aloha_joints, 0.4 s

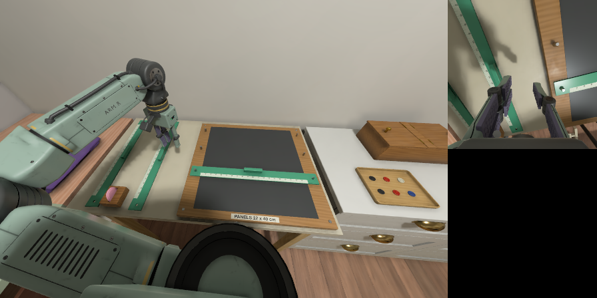R joints -87 104 77 107 -107 -98 -7, 618 241 109, -1 0 -100, -27 -96 0, 38. Torso joints 585. Base. Head 5 48. Camera 234 7 513, 67 6 -74, 9 -100 0
[-1.519, 1.807, 1.349, 1.865, -1.867, -1.714, -0.120, 0.32, 0.585, 0.000, 0.000, 0.000, 0.086, 0.838]

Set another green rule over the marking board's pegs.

[-1.531, 1.793, 1.406, 1.711, -1.814, -1.700, -0.205, 0.32, 0.585, 0.000, 0.000, 0.000, 0.085, 0.837]
